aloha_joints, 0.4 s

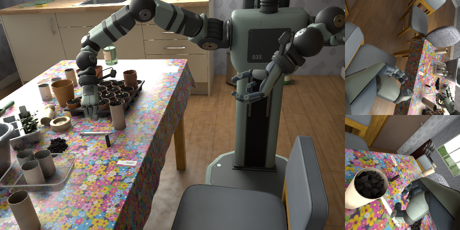R joints 135 41 -58 73 -65 -21 -39, 424 -576 65, 1 0 -100, 95 31 1, 12, tips 14 21 90, 15 55 91, 5 36 61, -9 34 55. L joints 102 23 98 93 50 -11 58, 512 -116 229, -10 -99 -13, -49 -6 87, 23, tips 13 -22 104, 20 -58 105, 5 -58 105, -8 -34 55. Torso joints 574. Camera 1240 -122 548, -85 -20 -48, -19 98 -7
[1.787, 0.402, 1.717, 1.618, 0.875, -0.193, 1.020, 0.29, 0.013, -0.022, 0.104, 0.020, -0.058, 0.105, 0.005, -0.058, 0.105, -0.008, -0.034, 0.055, 2.355, 0.721, -1.013, 1.267, -1.138, -0.373, -0.678, 0.15, 0.014, 0.021, 0.090, 0.015, 0.055, 0.091, 0.005, 0.036, 0.061, -0.009, 0.034, 0.055, 0.574]

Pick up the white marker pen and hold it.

[1.476, 0.436, 1.826, 1.820, 0.635, 0.116, 1.288, 0.33, 0.012, -0.019, 0.105, 0.020, -0.059, 0.106, 0.005, -0.059, 0.105, -0.009, -0.034, 0.056, 2.290, 0.734, -0.986, 1.257, -1.133, -0.331, -0.692, 0.15, 0.014, 0.021, 0.090, 0.014, 0.057, 0.092, 0.005, 0.036, 0.062, -0.008, 0.034, 0.056, 0.574]
